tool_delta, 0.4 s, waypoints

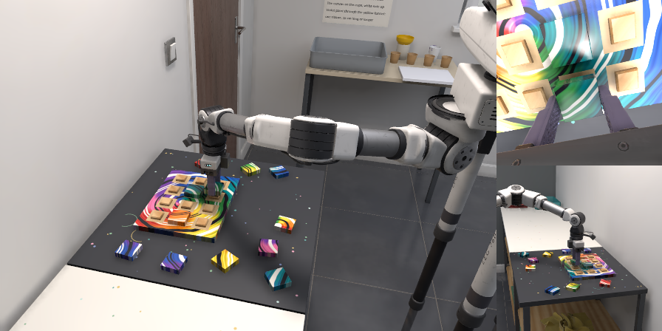R -84 692 1004, 0 100 0, 20 0 98, 49. Base. Camera 749, 1 52 85, 100 -3 0

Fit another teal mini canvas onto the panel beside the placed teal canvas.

R498501513500500501499 B500500500
